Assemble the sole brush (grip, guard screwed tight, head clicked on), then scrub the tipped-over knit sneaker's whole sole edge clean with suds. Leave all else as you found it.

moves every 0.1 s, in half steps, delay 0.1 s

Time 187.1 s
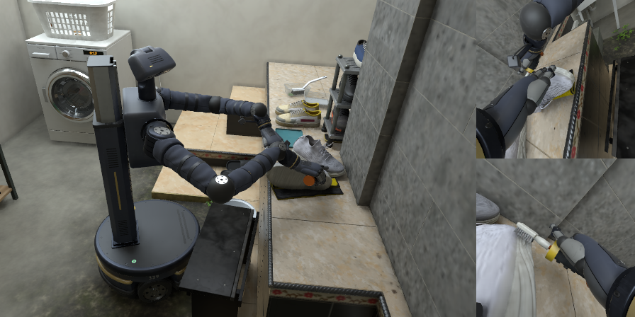C532 R590705535537593494591462484000t566596578i521545589m505540584r489539579l471545571e496676481 L547703576510598485450518585030t555396575i526356597m505346601r482358601l460377585e483680664

R458486493503482528500i500499496m500500497r500500498
R455486492504484518500r500500497 L504514502
R456488494504486507500m500500496
R465492496502492496500i500498495
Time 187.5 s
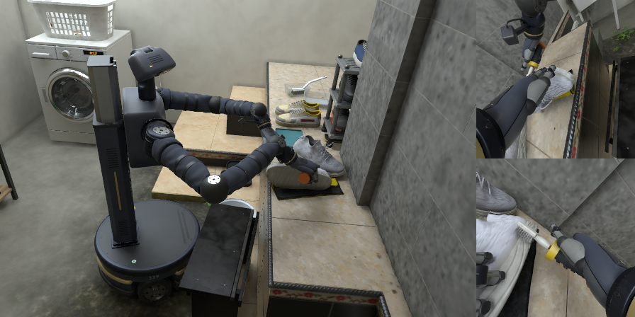C532 R579702534521598500598479495000t565596578i521545590m505540585r489539580l471545571e491672476 L547703576510598485450519585030t555396575i526356597m504346601r482358601l460377585e483680664

R483498499500498496500
R508504502498500504500i500497493m500500492r500500494e509490506 Lm496512512
R531510504498504508500e528494523 L505516504
R544516503497510502500i500498494
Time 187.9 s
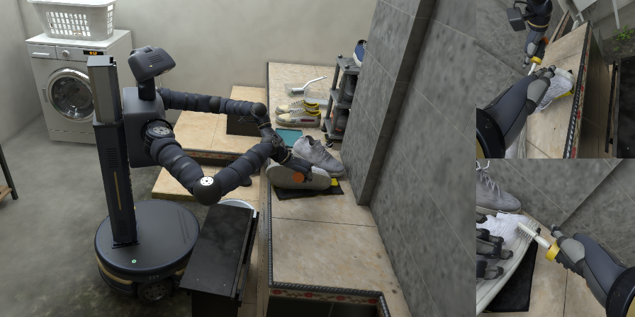C532 R575700533522598502598478498000t566596578i521545589m505540584r489539579l471545571e487671473 L546702576510598485450519585030t555396575i526356597m504347602r482358601l460377585e483680664

R548520506495514491500m500500494r500500495 Li501499499
R547522504495518480500i500499496m500500497r500500497 Li500501500
R545520505495518473500m500500496 Li500501500m497512512
R545518505495518473500i500499495 Li500499499
